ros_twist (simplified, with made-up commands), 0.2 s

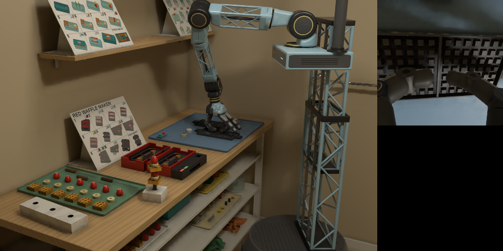R 440 -262 28, -12 6 -99, -86 49 14, 16, tips 0 -21 158, 30 125 157, 0 18 160, -30 125 157. Camera 612 2224 825, 0 -96 -29, -100 0 0

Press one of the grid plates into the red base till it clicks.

twist: {linear: {x: -0.002, y: -0.001, z: -0.018}, angular: {x: 0.00, y: 0.00, z: 0.00}}
gripper: {position: 0.017}
thumb: {thumb_x: 0.000, thumb_y: 0.000, thumb_z: 0.000}
index: {index_x: 0.000, index_y: 0.000, index_z: 0.000}
middle: {middle_x: 0.000, middle_y: 0.000, middle_z: 0.000}
ring: {ring_x: 0.000, ring_y: 0.000, ring_z: 0.000}
